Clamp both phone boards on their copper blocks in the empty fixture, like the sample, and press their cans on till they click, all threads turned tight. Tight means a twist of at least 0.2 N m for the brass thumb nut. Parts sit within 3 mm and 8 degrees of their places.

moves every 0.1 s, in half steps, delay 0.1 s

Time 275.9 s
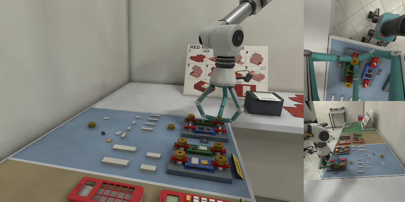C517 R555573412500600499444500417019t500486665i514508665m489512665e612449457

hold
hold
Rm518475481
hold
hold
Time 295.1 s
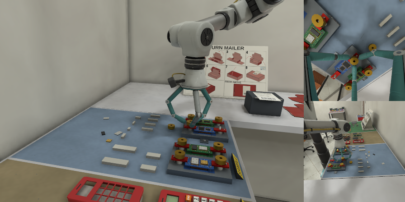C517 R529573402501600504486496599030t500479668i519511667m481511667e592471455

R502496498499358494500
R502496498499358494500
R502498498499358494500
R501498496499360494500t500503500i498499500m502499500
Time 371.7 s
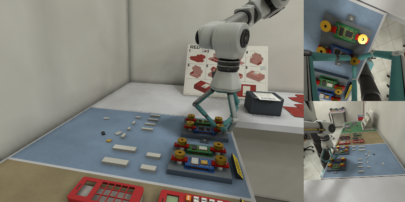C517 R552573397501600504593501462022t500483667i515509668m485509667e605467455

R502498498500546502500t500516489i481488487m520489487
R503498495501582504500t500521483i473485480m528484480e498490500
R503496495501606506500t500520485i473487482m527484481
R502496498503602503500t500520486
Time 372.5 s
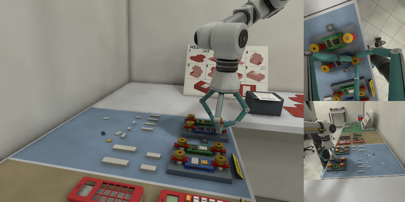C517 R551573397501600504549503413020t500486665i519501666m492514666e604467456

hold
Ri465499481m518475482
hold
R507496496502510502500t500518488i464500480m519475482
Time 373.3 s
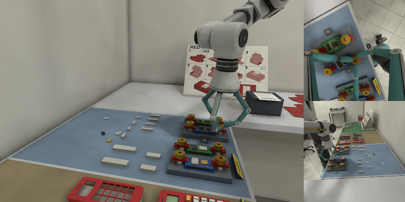C517 R551573397501600504535504406018t500489663i519502667m489512666e604467456

Rt500514493i462502477m520473478
hold
hold
R505500495t500514494m520472478
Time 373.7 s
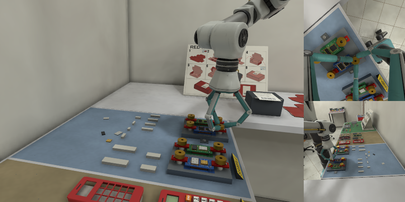C517 R551573397501600505523504403018t500489662i518502667m489512666e604467455

hold
Rt500510496i470498483m519481484
Rt500504499i490499496m506492496
R505500495t500499500i501500500m501502501
Rm500502501
Rt500498500i502502500m499503500
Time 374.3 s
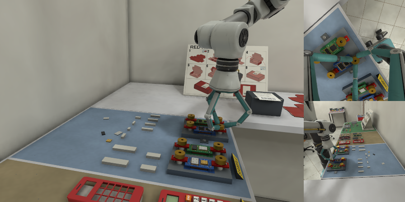C517 R551573397501600505523504403018t500488663i519501668m489510667e605467455

Rt500497500i502502500m498502500
Rt500497500i502502500
hold
R502498498t500498501
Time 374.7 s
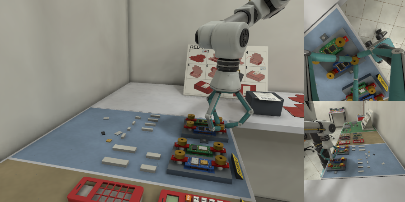C517 R552573397501600504522504402025t500485662i521504668m487513667e605467455

R502494498
R497486497t500497501i502501500m498501500
R483470498500492502500
R461456499500480502500t500498501i500503500m497500500
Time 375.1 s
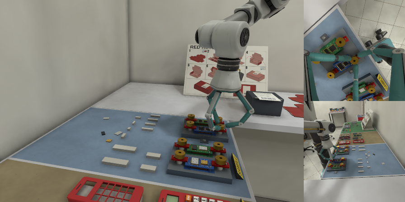C517 R551571397501600504523504403029t500482663i523505668m485514667e605467456

R424454499500458502500t500498503i498504500m497499500
R389462499500440502500t500497503i497505500m497498500
R362476499500426502500
R348486500503420503500t500498501m498498500
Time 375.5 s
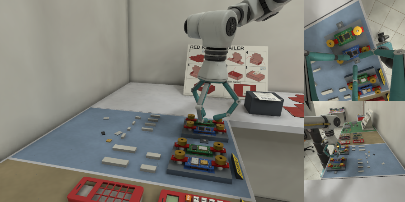C517 R538566397499600505545504411031t500479666i520509668m482513667e600469455

R346492500503418503500t500499501i499501500m499499500
R344496501503416505500
R344496501505416505500
R344498501505416505500
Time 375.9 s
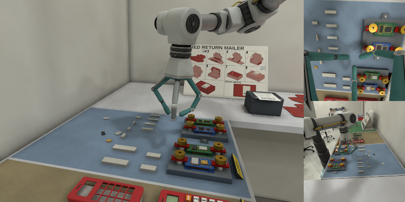C517 R512565398496600504580506441032t500478667i519511668m481511667e585481451

R344498501507416505500
R342496501508416506500e397512462
R344496501510416506500
R346498500510418506500
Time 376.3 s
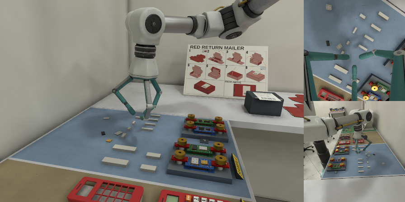C517 R486565398492600504598508485032t500478667i519511668m481511667e568486444

R362510499509424504500
R381524500509434504500
R416540499507452505500
R449550499505470505500
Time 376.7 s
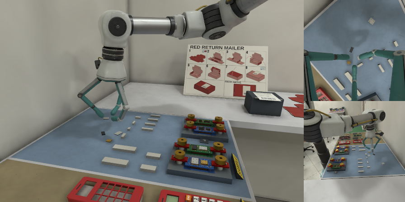C517 R462567399489599505596509527032t500478667i519511668m481511667e551487436

R475544499503484503500
R490530500
R498514498
R499506496
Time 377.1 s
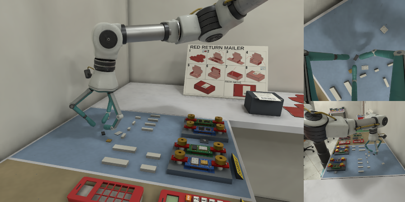C517 R457574399487599505593510536032t500478667i519511668m481511667e547489432

hold
hold
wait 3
R502500498
R502504498
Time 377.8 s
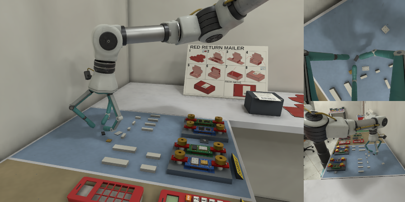C517 R457575399487599505593510536032t500478667i519511668m481511667e547490432

R499514496
R497522497
R497526497
R498526498
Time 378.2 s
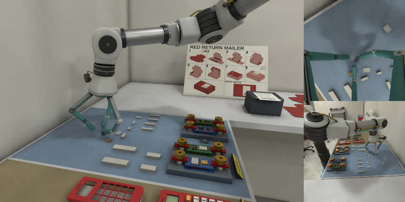C517 R457578399487599505593510536032t500478667i519511668m481511667e546491431

R500518498
Rt500503500i497499500m502499500
Rt500505500i495498499m504498500
Ri495498500
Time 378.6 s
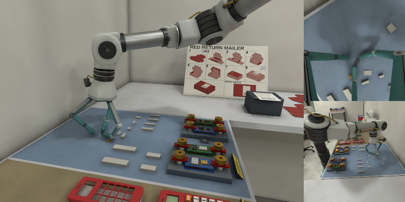C517 R456581399487599505593510536029t500480667i518510668m482511667e546492430

R502498498t500505500i496497500m503498501
R504498499t500501499i498499499m501499500
Rt500502498i495498497m504498498
Rt500501498m504498498
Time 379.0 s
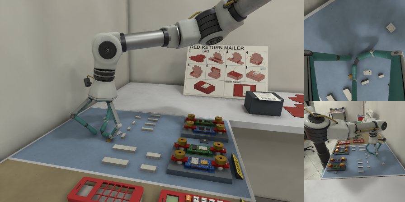C517 R457581399487599505593510536022t500484666i516508668m483509667e547492430

R504498499i495498497
hold
R504494499
R503492497
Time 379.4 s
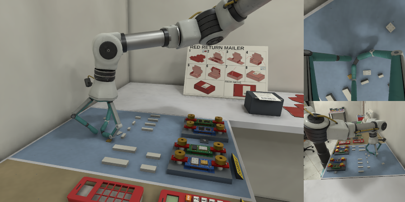C517 R457581399487599505593510536021t500485665i516507667m483508666e547492430

R503486497
R502480498
R502474500
R502472500
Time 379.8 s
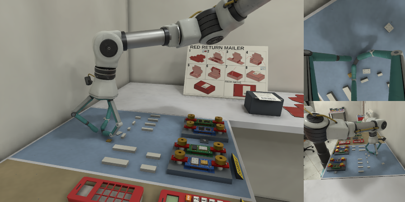C517 R457579399487599505593510536021t500485665i515507667m483508667e547491431

R502474498
R502478498
R502484498
R502490498
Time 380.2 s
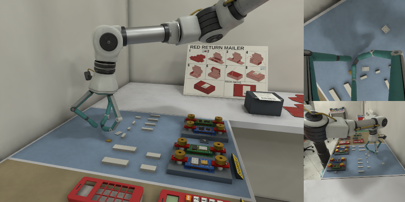C517 R457575399487599505593511536021t500485665i515507667m483508667e547490432

hold
hold
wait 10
R502492498
R506482499500498500500
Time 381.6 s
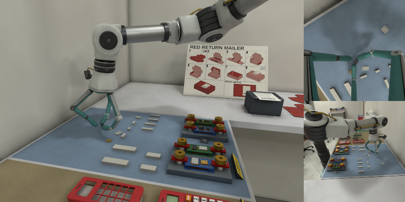C517 R457574399487599505593510536021t500485665i515507667m483508667e547489432

R519464502500486498500
R536450504501470496500
R562446510503448495500
R583452514505430493500
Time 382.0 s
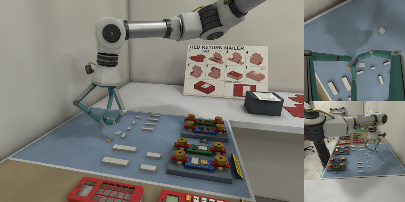C517 R460569399487599504589509545021t500485665i515507667m483508667e549487434

R599468519504416491500
R605482519502410489500
R607492519502408489500
R609496518500408490500
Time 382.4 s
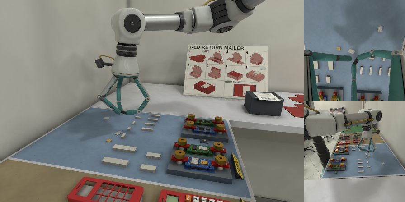C517 R479564403491600501554504584021t500485665i515507667m483508667e562480445

R609496518500408492500
R607496519498408492500
R607498519497408495500
R607498519497408495500
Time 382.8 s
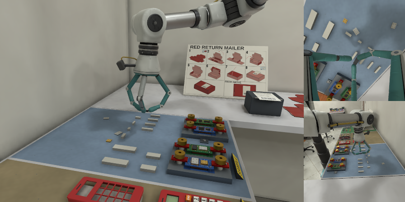C517 R494564406495600498510502599021t500485665i515507667m483508667e572476450

R607498519495408495500
R608498516495408495500
R607498519493408497500
R607498519491406498500
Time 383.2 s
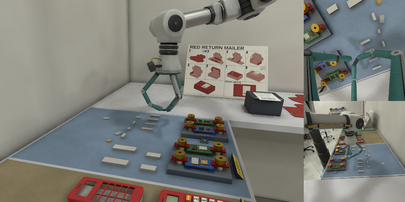C517 R515564409501600494453506588021t500485665i515507667m483508667e589467455

R607496519492406500500
R607498519492408500500
R600506516490414500500
R591516514490422500500
